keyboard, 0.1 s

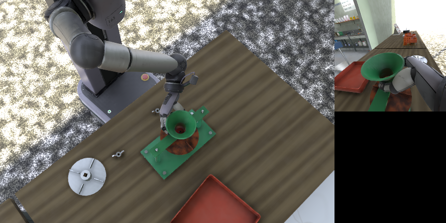R 42 973 337, 49 56 -67, -80 0 -60, 40, tips 13 15 104, 20 67 105, 5 67 105, -8 34 52. Base. Camera 1139, 0 93 37, 100 0 0

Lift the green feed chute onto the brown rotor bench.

> a1 r4 x16 thumb 0 5 -3 index 0 -5 -1 middle 0 -6 -2
